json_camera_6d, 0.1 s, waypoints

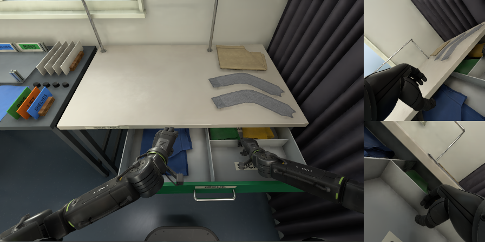R 278 131 781, -2 38 93, -7 -92 38, 24, tips 13 22 105, 18 58 106, 3 58 105, -11 58 102, -23 60 92. L -32 79 580, 11 20 97, -23 96 -17, 44, tips 13 -11 104, 18 -68 106, 3 -68 105, -11 -68 102, -23 -70 92. Base. Head 0 53. Camera 1392, 0 -60 -80
{"right": {"position": [0.278, 0.131, 0.781], "rotation": [-0.997, 0.062, -0.044, -0.074, -0.923, 0.377], "gripper": 0.024, "thumb": [0.013, 0.022, 0.105], "index": [0.018, 0.058, 0.106], "middle": [0.003, 0.058, 0.105], "ring": [-0.011, 0.058, 0.102], "little": [-0.023, 0.060, 0.092]}, "left": {"position": [-0.032, 0.079, 0.580], "rotation": [0.967, 0.201, -0.155, -0.226, 0.959, -0.171], "gripper": 0.044, "thumb": [0.013, -0.011, 0.104], "index": [0.018, -0.068, 0.106], "middle": [0.003, -0.068, 0.105], "ring": [-0.011, -0.068, 0.102], "little": [-0.023, -0.070, 0.092]}, "base": [0.000, 0.000, 0.000], "head": [-0.001, 0.921]}

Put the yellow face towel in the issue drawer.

{"right": {"position": [0.278, 0.118, 0.791], "rotation": [-0.997, 0.063, -0.043, -0.075, -0.924, 0.376], "gripper": 0.026, "thumb": [0.013, 0.020, 0.105], "index": [0.018, 0.058, 0.105], "middle": [0.003, 0.063, 0.106], "ring": [-0.011, 0.058, 0.102], "little": [-0.023, 0.060, 0.092]}, "left": {"position": [-0.031, 0.078, 0.579], "rotation": [0.968, 0.200, -0.149, -0.226, 0.957, -0.181], "gripper": 0.045, "thumb": [0.013, -0.011, 0.104], "index": [0.018, -0.069, 0.106], "middle": [0.003, -0.068, 0.106], "ring": [-0.011, -0.069, 0.103], "little": [-0.023, -0.070, 0.092]}, "base": [0.000, 0.000, 0.000], "head": [-0.001, 0.921]}
